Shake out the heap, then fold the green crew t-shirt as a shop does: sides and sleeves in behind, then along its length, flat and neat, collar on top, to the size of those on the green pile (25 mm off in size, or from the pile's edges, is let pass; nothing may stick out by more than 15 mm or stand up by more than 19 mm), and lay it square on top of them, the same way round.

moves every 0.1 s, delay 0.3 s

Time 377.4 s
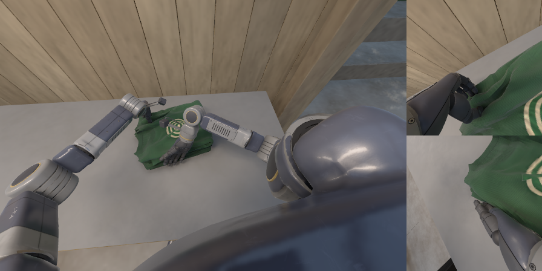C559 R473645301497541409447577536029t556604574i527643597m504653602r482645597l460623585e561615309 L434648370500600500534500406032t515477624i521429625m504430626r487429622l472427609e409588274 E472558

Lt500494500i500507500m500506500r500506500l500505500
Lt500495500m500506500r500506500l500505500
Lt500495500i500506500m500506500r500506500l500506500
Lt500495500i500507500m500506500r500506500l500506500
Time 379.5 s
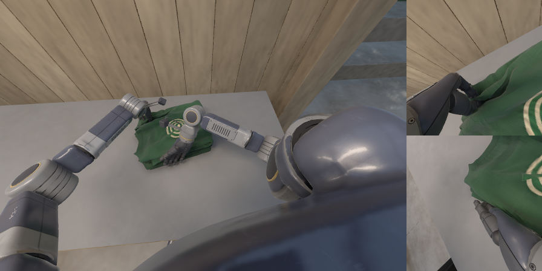C559 R473645301497541409447577536029t556604574i527643597m504653602r482645597l460623585e561615309 L434648370500600500534500406000t516462625i521447626m507449626r487453621l472451610e409588274 E472558

L500499499500501501500
hold
L501499499500500500500
hold
hold
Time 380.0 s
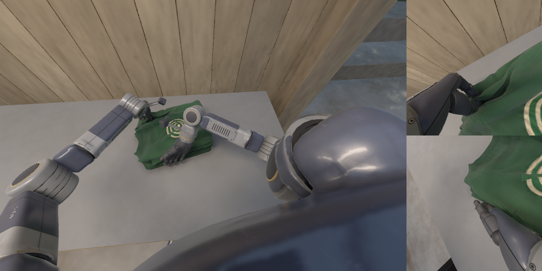C559 R473645301497541409447577536029t556604574i527643597m504653602r482645597l460623585e561615309 L434647371500600500534500406000t517462625i522447626m507449626r487453621l472451610e409588274 E472558

hold
hold
hold
L499499499
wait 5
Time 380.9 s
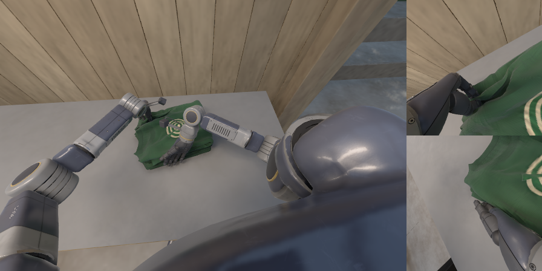C559 R473645301497541409447577536029t556604574i527643597m504653602r482645597l460623585e561615309 L434647371500600500534500406000t517462625i522447626m507449626r487453621l472451610e409588274 E472558

L500498500
L500497501
L499496502
L498495503
L498496503
L497498504
L496500505
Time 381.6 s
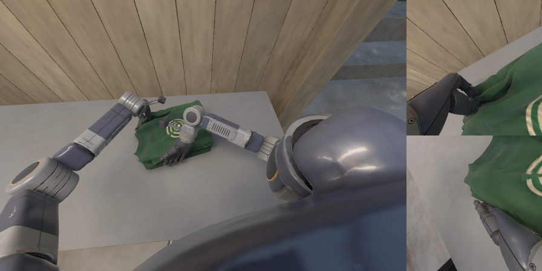C559 R473645301497541409447577536029t556604574i527643597m504653602r482645597l460623585e561615309 L433646372500600500534500406000t517462625i522447626m507449626r487453621l472451610e409587274 E472558

L496500505
L497499505e503494505
L496499505
L495500505
